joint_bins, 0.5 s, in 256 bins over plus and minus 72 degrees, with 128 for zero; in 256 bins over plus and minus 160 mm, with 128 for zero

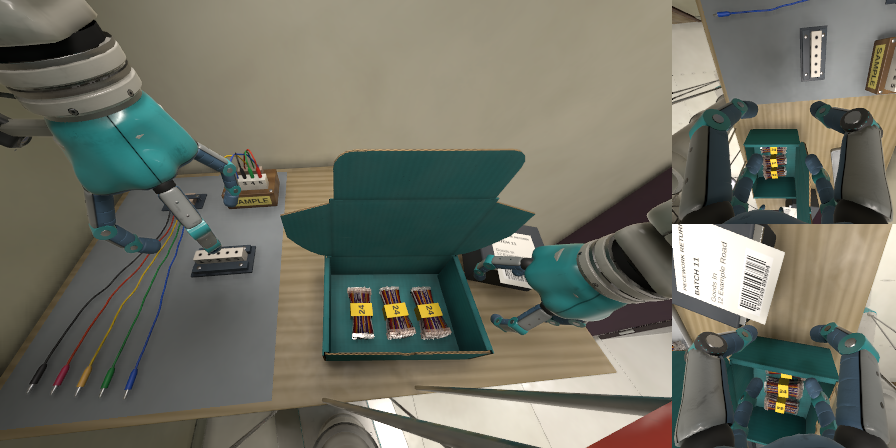R joints 11 68 -74 137 16 -72 -42, 180 -300 113, 18 -1 -98, -55 83 -11, 74, tips 0 -44 123, 43 0 123, 0 43 123, -43 0 123. L joints 65 33 -76 113 69 -88 -60, 338 84 243, 0 1 -100, 88 47 1, 73, tips 0 43 123, 43 0 124, 0 -43 124, -44 0 123. Torso joints 652. Base. Head -17 53. Camera 146 -22 438, 57 -18 -80, -30 -95 0

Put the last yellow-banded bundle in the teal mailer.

131 159 128 114 145 170 110 149 128 128 128 128 128 128 128 128 128 128 128 128 128 128 128 128 128 128 128 149 128 128 128 128 128 128 128 128 128 128 128 128 128 128 128 128 128 128
